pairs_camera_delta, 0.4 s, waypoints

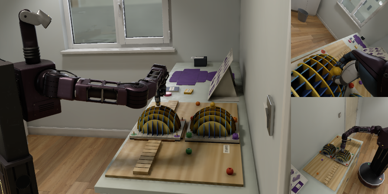R 59 25 1660, 7 95 31, 0 -31 95, 32, tips 13 17 104, 17 61 105, 3 61 105, -8 32 49, -18 32 46. Base. Camera 683, -6 -95 -30

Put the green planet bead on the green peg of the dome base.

position x=+1 y=-23 z=-12 rotation rx=+0.1 ry=+1.2 rz=+0.5 thumb thumb_x=+0 thumb_y=+0 thumb_z=+0 index index_x=+0 index_y=+0 index_z=+0 middle middle_x=+0 middle_y=+1 middle_z=+0 ring ring_x=+0 ring_y=+0 ring_z=+0 little little_x=+0 little_y=+0 little_z=+0 | base forward=+0 left=+0 turn_left=+0.0
